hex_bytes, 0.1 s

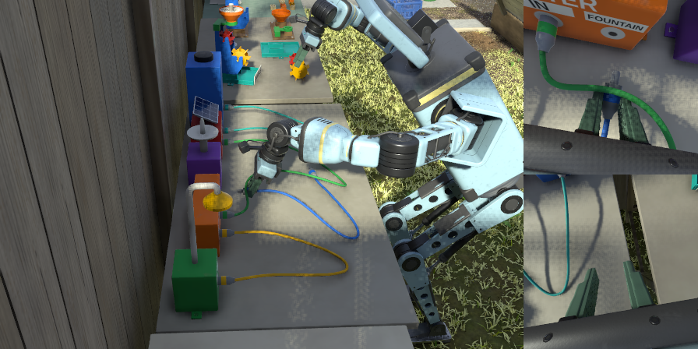R 129 812 2041, -43 90 -3, -5 1 100, 32. L -35 933 1374, -44 90 1, 0 -1 100, 19. Base. Camera 1802, 0 54 84, 100 0 0

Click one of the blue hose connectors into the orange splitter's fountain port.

800800800800800800B4B813806849800800800FF3800800800
